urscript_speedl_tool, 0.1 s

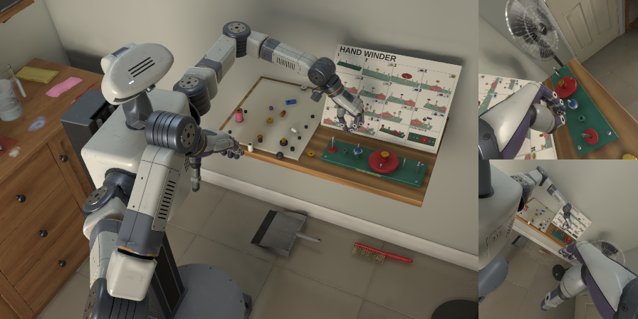R -127 729 722, -1 100 0, 53 0 85, 96, tips 15 -12 123, 21 106 124, 4 106 125, -13 107 122, -28 104 102. L 276 1071 1209, 2 100 -3, -89 3 46, 5, tips 16 -36 124, 24 -55 125, 6 -56 125, -10 -43 56, -22 -42 51. Base. Camera 1186, -6 70 71, 100 9 0

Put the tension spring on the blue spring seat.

speedl(in_tool([0.000, 0.000, 0.000, 0.00, 0.00, 0.00]), a=5) # right
rq_move(0) # right
set_thumb([0.000, 0.000, 0.000]) # right
set_index([0.000, 0.000, 0.000]) # right
set_middle([0.000, 0.000, 0.000]) # right
set_ring([0.000, 0.000, 0.000]) # right
set_little([0.000, 0.000, 0.000]) # right
speedl(in_tool([0.040, -0.092, 0.056, 0.00, 0.00, 0.00]), a=5) # left
rq_move(255) # left
set_thumb([0.000, 0.000, 0.000]) # left
set_index([0.000, 0.000, 0.000]) # left
set_middle([0.000, 0.000, 0.000]) # left
set_ring([0.000, 0.000, 0.000]) # left
set_little([0.000, 0.000, 0.000]) # left
set_base([0.000, 0.000, 0.00])
